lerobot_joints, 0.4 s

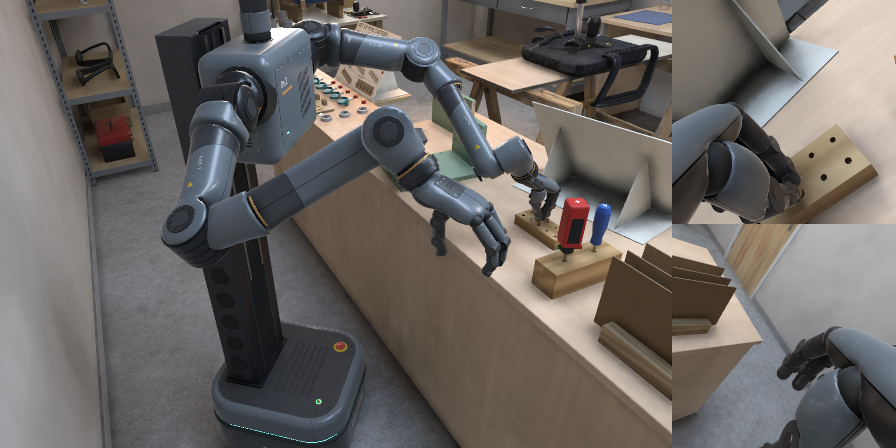R joints 8 65 6 121 45 -81 41, 559 -422 337, 12 -3 -99, 96 -26 13, 67, tips 17 5 124, 27 88 125, 6 88 124, -16 89 121. L joints 78 32 -108 67 56 -59 114, 715 169 65, 0 -1 -100, -76 -65 1, 0, tips 17 -40 123, 24 -50 124, 6 -54 125, -13 -42 57. Torso joints 684. Base. Camera 583 -1092 814, -28 80 -54, 95 29 -6
{"right_j1.pos": 8.2, "right_j2.pos": 65.2, "right_j3.pos": 6.4, "right_j4.pos": 120.7, "right_j5.pos": 44.9, "right_j6.pos": -81.5, "right_j7.pos": 41.3, "right_grip.pos": 69, "right_thumb_x.pos": 16.6, "right_thumb_y.pos": 5.0, "right_thumb_z.pos": 123.6, "right_index_x.pos": 27.3, "right_index_y.pos": 87.9, "right_index_z.pos": 124.5, "right_middle_x.pos": 5.6, "right_middle_y.pos": 88.3, "right_middle_z.pos": 124.4, "right_ring_x.pos": -16.3, "right_ring_y.pos": 88.5, "right_ring_z.pos": 121.1, "left_j1.pos": 77.8, "left_j2.pos": 32.3, "left_j3.pos": -108.4, "left_j4.pos": 66.6, "left_j5.pos": 56.0, "left_j6.pos": -59.3, "left_j7.pos": 113.6, "left_grip.pos": 0, "left_thumb_x.pos": 17.1, "left_thumb_y.pos": -39.8, "left_thumb_z.pos": 123.1, "left_index_x.pos": 23.7, "left_index_y.pos": -50.1, "left_index_z.pos": 124.2, "left_middle_x.pos": 5.6, "left_middle_y.pos": -54.4, "left_middle_z.pos": 124.9, "left_ring_x.pos": -13.4, "left_ring_y.pos": -41.5, "left_ring_z.pos": 57.2, "t1.pos": 684.0, "forward.pos": 0.0, "left.pos": 0.0, "turn_left.pos": 0.0}

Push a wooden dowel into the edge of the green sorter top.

{"right_j1.pos": 8.1, "right_j2.pos": 65.3, "right_j3.pos": 6.5, "right_j4.pos": 120.9, "right_j5.pos": 44.9, "right_j6.pos": -81.6, "right_j7.pos": 41.3, "right_grip.pos": 69, "right_thumb_x.pos": 16.6, "right_thumb_y.pos": 5.0, "right_thumb_z.pos": 123.6, "right_index_x.pos": 27.3, "right_index_y.pos": 87.9, "right_index_z.pos": 124.5, "right_middle_x.pos": 5.6, "right_middle_y.pos": 88.3, "right_middle_z.pos": 124.4, "right_ring_x.pos": -16.3, "right_ring_y.pos": 88.5, "right_ring_z.pos": 121.1, "left_j1.pos": 83.2, "left_j2.pos": 45.5, "left_j3.pos": -108.2, "left_j4.pos": 85.1, "left_j5.pos": 55.3, "left_j6.pos": -64.5, "left_j7.pos": 117.3, "left_grip.pos": 0, "left_thumb_x.pos": 17.3, "left_thumb_y.pos": -46.3, "left_thumb_z.pos": 121.1, "left_index_x.pos": 23.8, "left_index_y.pos": -47.9, "left_index_z.pos": 123.4, "left_middle_x.pos": 5.6, "left_middle_y.pos": -50.2, "left_middle_z.pos": 123.3, "left_ring_x.pos": -13.3, "left_ring_y.pos": -41.3, "left_ring_z.pos": 57.2, "t1.pos": 683.7, "forward.pos": 0.0, "left.pos": 0.0, "turn_left.pos": 0.0}
